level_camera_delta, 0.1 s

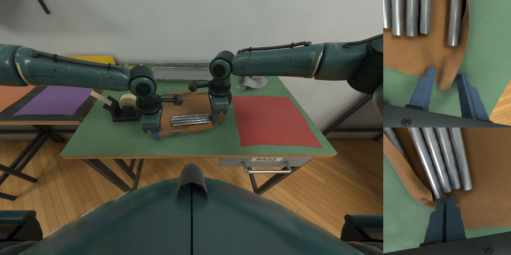R 88 389 375, 1 100 -1, -6 1 100, 2. L -121 395 308, 0 100 2, 4 2 -100, 31. Base. Head 0 50. Camera 1228, 0 77 64, 100 0 0

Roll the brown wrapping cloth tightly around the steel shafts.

R500500500500500500498 L500503500500500500501 E501500
